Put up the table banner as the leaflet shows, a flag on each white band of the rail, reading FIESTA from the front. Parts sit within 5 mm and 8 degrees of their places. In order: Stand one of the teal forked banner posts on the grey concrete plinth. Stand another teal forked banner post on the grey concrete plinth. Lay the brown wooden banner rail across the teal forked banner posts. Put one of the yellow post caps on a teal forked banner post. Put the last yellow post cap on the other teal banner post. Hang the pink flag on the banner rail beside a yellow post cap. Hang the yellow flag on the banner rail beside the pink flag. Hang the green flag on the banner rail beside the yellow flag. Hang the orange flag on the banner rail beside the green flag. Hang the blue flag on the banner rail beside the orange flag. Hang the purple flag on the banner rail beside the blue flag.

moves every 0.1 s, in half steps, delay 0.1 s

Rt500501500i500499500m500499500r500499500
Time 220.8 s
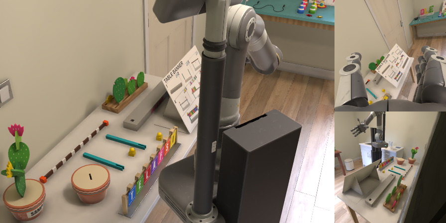C533 R568662626475521595590541515152t500408676i530590678m500590678r470590678e542590493

R490514500499496497500t500509500i500491500m500491500r500491500
R474536502497492491500t500512500i500488500m500488500r500488500
R454558507498482482500t500510499i500489499m500489499r500489499
R434574511498470474500t500508499i500490499m500490499r500490499
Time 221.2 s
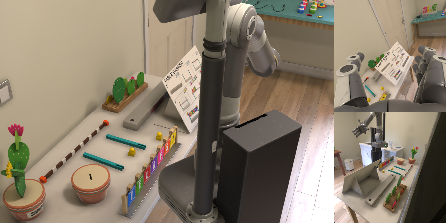C533 R562670627470524592592534521136t500419676i530578678m500578678r470578678e544590497

R421582513497458469500t500507500i500489500m500489500r500489500
R415580514498446464500t500507500i500488500m500488500r500488500
R413574513500440464500t500507500i500488500m500488500r500488500
R413568513502438465500t500508499i500488500m500488500r500488500
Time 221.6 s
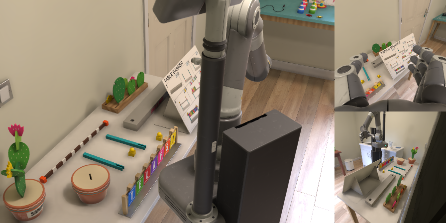C533 R545685629448534579585514550116t500426676i530565678m500565678r470565678e548591511

R416562510507436466500t500508499i500488500m500488500r500488500
R419558505508436467500t500509499i500488500m500488500r500488500
R420556501510436468500t500510500i500488500m500488500r500488500
R421554499513436470500t500511500i500488500m500488500r500488500
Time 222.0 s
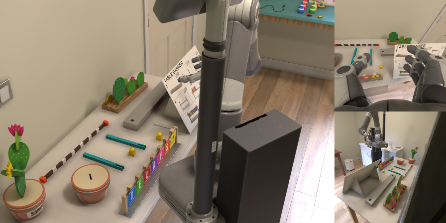C533 R526700630427547550552491585092t500435676i530551678m500551678r470551678e552595529

R422552497515434471500t500511500i500488500m500488500r500488500
R424548494515434474500t500511500i500488500m500488500r500488500
R425548490517436475500t500511500i500488500m500488500r500488500
R425548485520436475500t500512500i500488500m500488500r500488500
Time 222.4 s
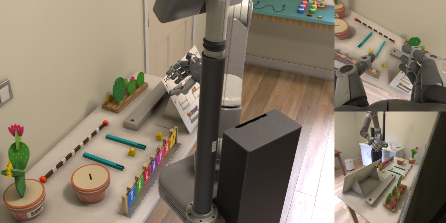C533 R506713627422561513494472596062t500449676i530534678m500534678r470534678e550603547

R426546484520436478500t500512500i500495500m500495500r500495500
R428544482520436478500t500512500i500495500m500495500r500495500
R428546477522436479500t500512500
R427546472522436481500t500512500
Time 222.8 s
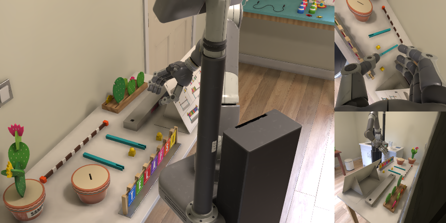C533 R490724622433573487444462574041t500463676i530527678m500527678r470527678e544609557

R428544470522434481500t500502500i500498500m500498500r500498500
R431544470525434481500t500507498i500495499m500495499r500495499
R431546467526436484500t500502500i500499500m500499500r500499500
R430546464526436484500t500508498i500497499m500497499r500497499
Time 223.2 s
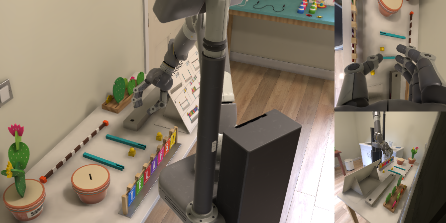C533 R477733616452584473414462534031t500469675i530524678m500524678r470524678e536612561

R429548461527436485500t500502501i500502501m500502501r500502501
R429550459527436485500
R430550454529436486500
R429554451530434489500i500501500m500501500r500501500
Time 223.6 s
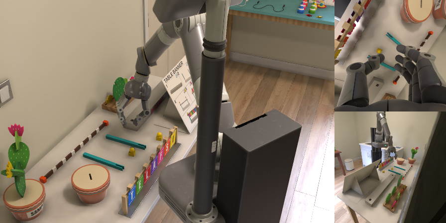C533 R462745607476593473406470480029t500472676i530525678m500525678r470525678e522616563

R427558450530434489500
R427564450530436489500
R434570455528440490500
R444572462524444493500
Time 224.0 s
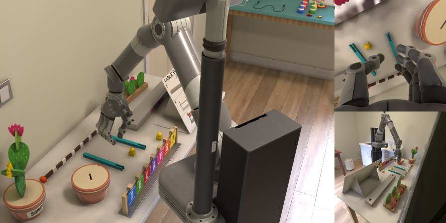C533 R446759596494599487428487432030t500472676i530525678m500525678r470525678e506620559

R463566477519454496500
R482554490514468497500
R497534498508482498500
R500514500
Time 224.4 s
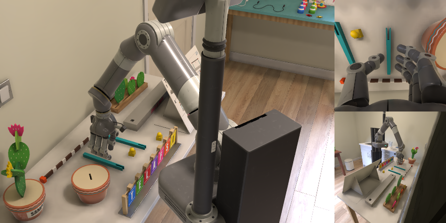C533 R439773592500600499454499411030t500472676i530525678m500525678r470525678e492628557

R502504501
R502500501500500500500
hold
hold
R503520502500500500500
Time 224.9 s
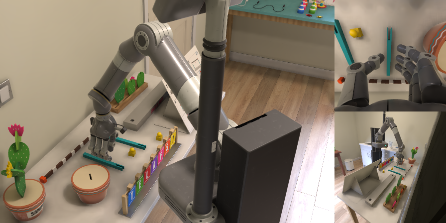C533 R439773592500600500454500411030t500472676i530525678m500525678r470525678e491628557

R505542503500498500500
R505552503
R503550502502498501500
R503542499
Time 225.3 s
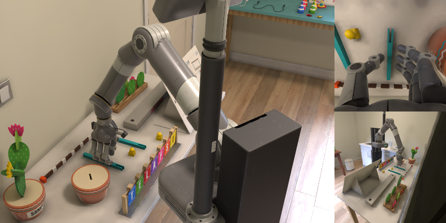C533 R439781593500600500455500411030t500472676i530525678m500525678r470525678e489633560

R500530500
R500516500500500500500
hold
hold
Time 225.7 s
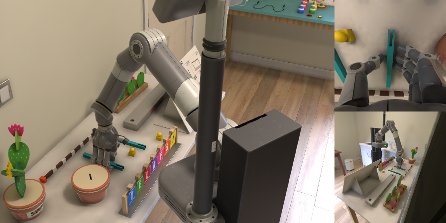C533 R440788593500600500456500410030t500472676i530525678m500525678r470525678e487638562

Rt500505500i500495500m500495500r500495500
Rt500512500i500488500m500488500r500488500
Rt500504500i500499500m500499500r500499500
Rt500509497i500495498m500495498r500495498
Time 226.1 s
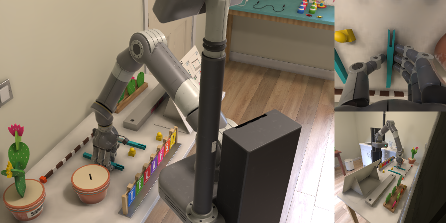C533 R440788593500600500456500410017t500478676i530518679m500518679r470518679e487637562

Rt500516494i500491497m500491497r500491497
Rt500520491i500487496m500487496r500487496
R500500500t500518493
hold
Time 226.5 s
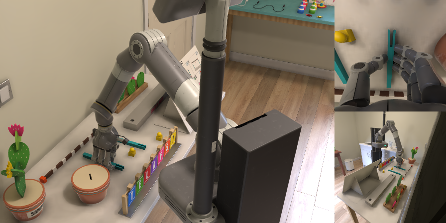C533 R440788593500600500456500410010t500483675i530516677m500516677r470516677e487638562

hold
R500476500
R500454500501498498500
R504444505500488493500
R508446510501478484500
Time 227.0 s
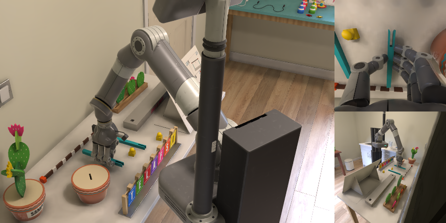C533 R440780593502600501459501409010t500483675i530516677m500516678r470516678e489633559

R511442520503464471500
R515436527505452460500
R522436539509448455500
R527442550511448452500
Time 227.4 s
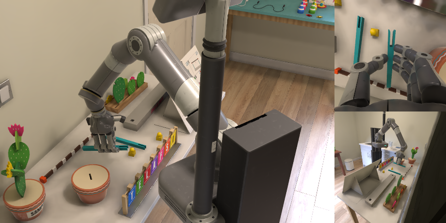C533 R444766599526596510493512401010t500483675i530516678m500516678r470516678e485631553

R531446560515448450500
R532448570518450449500
R532450580522452447500e448528459
R533452590525452446500
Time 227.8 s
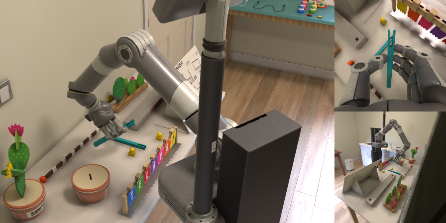C533 R451755613548582532531518407010t500483675i530516678m500516678r470516678e478633547

R531456596527454446500
R528458601530456445500
R521464607533458445500
R517474606536460447500
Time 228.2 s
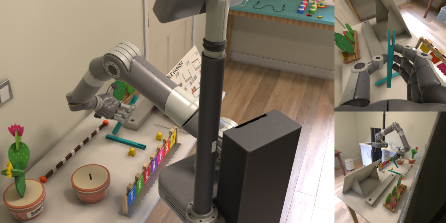C533 R458744638559545568570513430010t500483675i530516678m500516678r470516678e466644540

R511490597537464450500
R504506583536470454500
R498520559529476464500
R495526535521482476500
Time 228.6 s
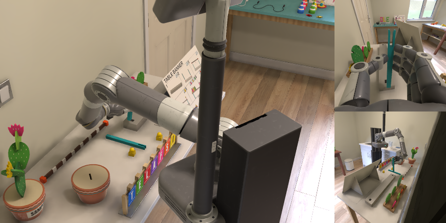C533 R459743656552511585585503448010t500483675i530516678m500516678r470516678e458660538

R496518517513490487500
hold
R499502502501498498500
hold
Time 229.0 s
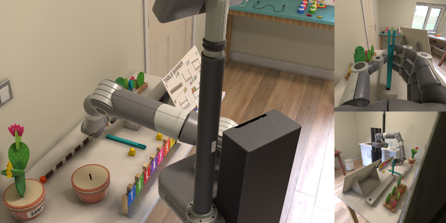C533 R458746659547500588588500453010t500483675i530516678m500516678r470516678e455673538

R503502499500498500500
R500500500
hold
R500500500
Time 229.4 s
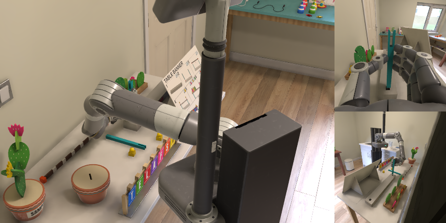C533 R459746659546500589589500454010t500483675i530516678m500516678r470516678e455673537

hold
R500504500
R499508502
R499510504
R499510504
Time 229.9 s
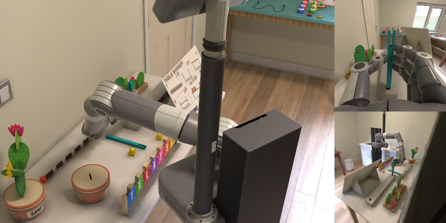C533 R458748660546500589589500454010t500483675i530516678m500516678r470516678e455675538

R501510503
R500512500
R500512500
R500510500
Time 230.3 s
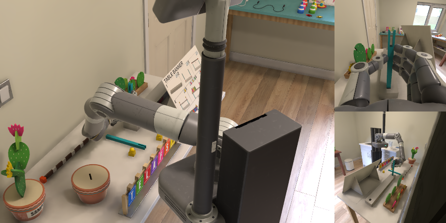C533 R458750660546500589589500454010t500483675i530516678m500516678r470516678e455676538

R500510500
R501510498
R503510499
R502512501
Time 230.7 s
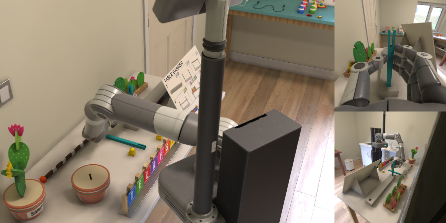C533 R458752660546500589589500454010t500483675i530516678m500516678r470516678e454678539

R500512500
R500512500
R500510500
R500510500
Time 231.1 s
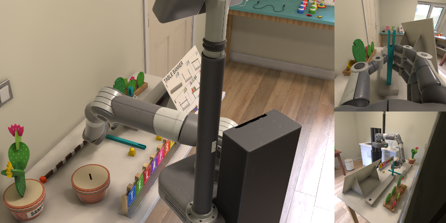C533 R458755660546500589589500454010t500483675i530516678m500516678r470516678e454681539

R500510500
R500510500
R500510500
R500510500
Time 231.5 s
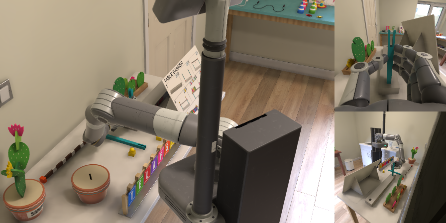C533 R458757660546500589589500454010t500483675i530516678m500516678r470516678e455683540

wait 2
Rt500511496i500493498m500493498r500493498
Rt500503499i500498499m500498499r500498499
Rt500499500i500501500m500501500r500501500
Rt500498500i500502500m500502500r500502500
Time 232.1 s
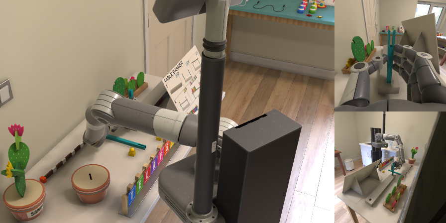C533 R458758660546500589589500454011t500482675i530517678m500517678r470517678e455684540

Rt500497500i500503500m500503500r500503500
Rt500496500i500505500m500505500r500505500
Rt500495500
hold
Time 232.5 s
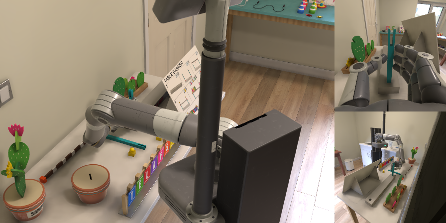C533 R458758660546500589589500454018t500479675i530520678m500520678r470520678e455684540

hold
Ri500501500m500501500
Rt500499500
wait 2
R489500480t500497500i500502500m500502500r500503500
